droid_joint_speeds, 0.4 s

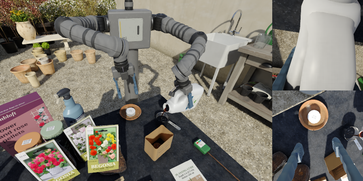R joints 99 25 -105 81 -101 90 -158, 596 -85 229, -2 13 -99, -7 99 14, 74. L joints 81 30 -95 76 -145 120 -65, 586 267 115, -11 33 -94, -95 -32 0, 89. Camera 1159 -130 658, -80 13 -59, 16 99 0

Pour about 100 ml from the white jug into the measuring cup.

[0.00, 0.00, 0.00, 0.00, 0.00, 0.00, 0.00, 0.41, -0.11, 0.11, 0.14, 0.07, 0.04, -0.16, 0.06, 0.36]
